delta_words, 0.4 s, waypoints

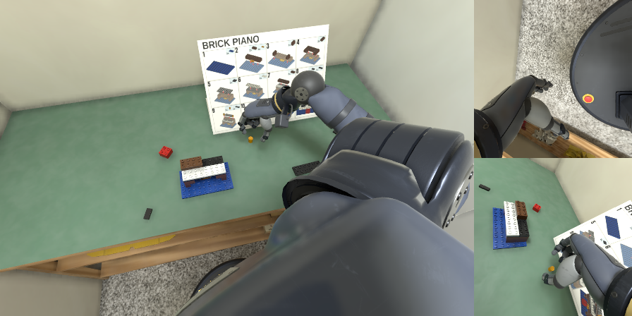R 50 528 414, -4 100 -7, -89 0 45, 29, tips 15 16 125, 15 78 125, 6 43 74, -10 40 66, -21 39 59. L -184 975 -269, 65 66 -38, 69 -72 -8, 96, tips 15 12 123, 21 -106 124, 4 -106 125, -13 -107 122, -28 -104 102. Base. Head -43 58. Camera 1435, 0 85 53, 100 0 0

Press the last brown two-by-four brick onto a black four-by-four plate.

R right 132 down 6 away 5 tipaway 1 cw 25 tipright 1 open 1t500500500i500500499m500500500r500500500l500500499 L right 0 B500500500
